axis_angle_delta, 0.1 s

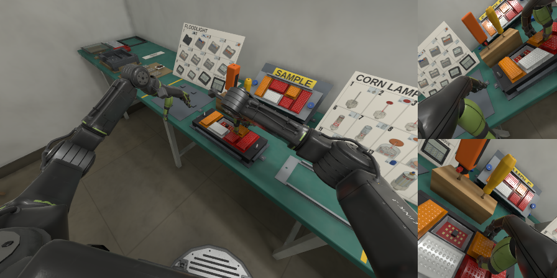R 588 -14 49, 2 1 -100, 86 -52 2, 40, tips 15 19 124, 24 73 125, 6 73 125, -10 43 56, -22 41 51. L 599 257 82, 3 -4 -100, -85 53 -5, 96, tips 15 16 121, 21 -105 124, 4 -110 123, -13 -110 120, -27 -103 103. Base. Head 12 48. Camera 100 19 508, 65 14 -75, 21 -98 0

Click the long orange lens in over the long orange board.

right position: 0.1 -0.1 0.6; rotation: -0.51 -0.84 -0.18 0.1; gripper: 4.3; thumb: 0.0 -0.2 0.0; index: 0.0 0.2 0.0; middle: 0.0 0.2 0.0; ring: 0.0 0.0 0.0; little: 0.1 -0.1 0.1
left position: 0.0 0.0 0.0; thumb: 0.0 0.0 0.0; index: 0.1 -0.4 -0.2; middle: 0.0 0.0 0.0; ring: 0.0 0.0 0.0; little: -0.1 -0.2 -0.1
base: 0.0 0.0 0.0
